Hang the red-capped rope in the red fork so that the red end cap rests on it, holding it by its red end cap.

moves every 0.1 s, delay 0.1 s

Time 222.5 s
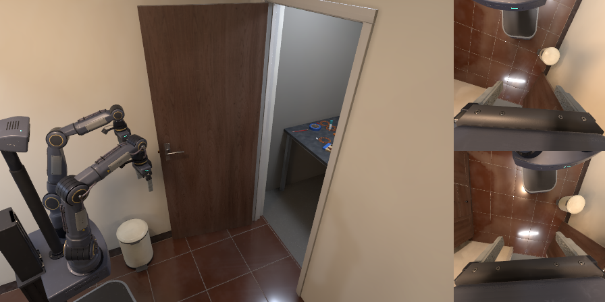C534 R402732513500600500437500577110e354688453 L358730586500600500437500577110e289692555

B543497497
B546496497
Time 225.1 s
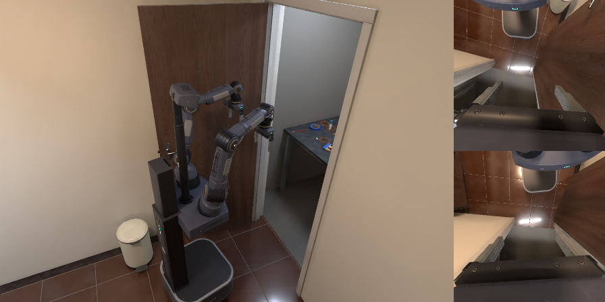C534 R556732600500600500444500583110e502688545 L518730677500600500444500583110e446692652

B578494494
B577494495
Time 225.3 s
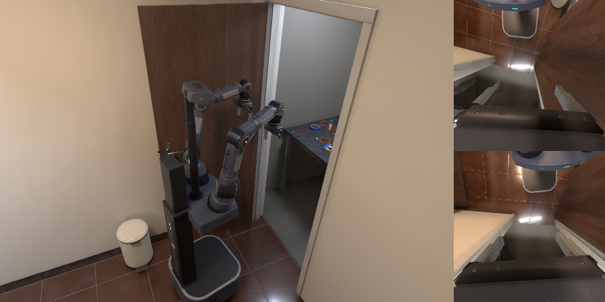C534 R571732608500600500444500583110e517688553 L533730685500600500444500583110e462692660

B576494495
B576494495
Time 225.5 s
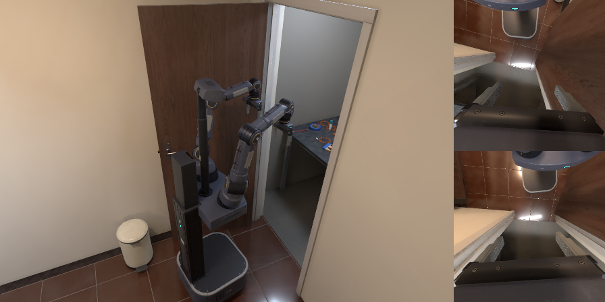C534 R585732615500600500445500584110e531688560 L549730692500600500445500583110e476692668

B573494495
B572494495
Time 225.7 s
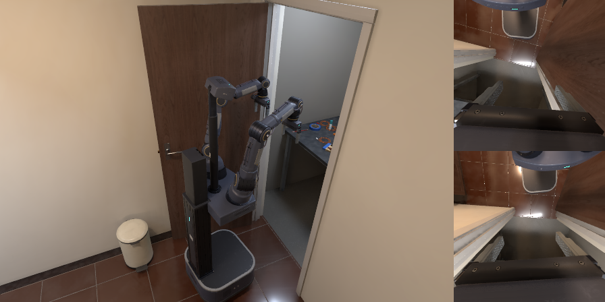C534 R599732622500600500446500584110e545688568 L563730699500600500446500584110e491692676

B571494495
B570495495
